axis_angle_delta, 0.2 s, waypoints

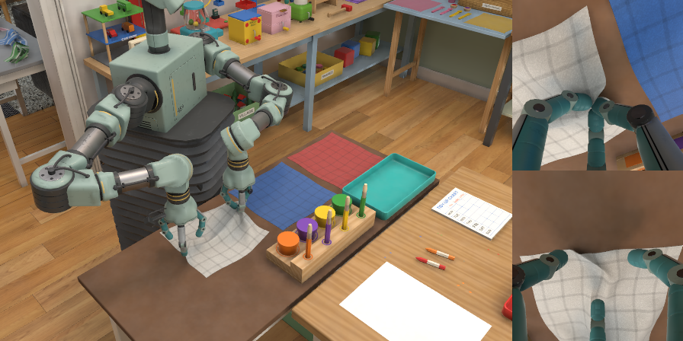R 286 -390 53, 0 0 -100, -50 87 0, 74, tips 0 -45 147, 39 22 147, -39 23 147. L 370 -207 59, 0 0 -100, 40 91 0, 1, tips 0 1 145, 13 -8 143, -7 -6 143. Base. Camera 869 -1228 1009, -32 74 -59, 92 39 -1

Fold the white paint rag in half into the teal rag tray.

right position: -0.1 -0.1 -0.1; rotation: 0.00 -0.01 1.00 11.0; gripper: 7.4; thumb: 0.0 0.0 0.0; index: 0.0 0.0 0.0; middle: 0.0 0.0 0.0
left position: 0.0 0.0 0.0; gripper: 0.0; thumb: 0.0 -1.2 -0.7; index: -1.1 0.7 -0.6; middle: 1.1 0.8 -0.7
base: 0.0 0.0 0.0
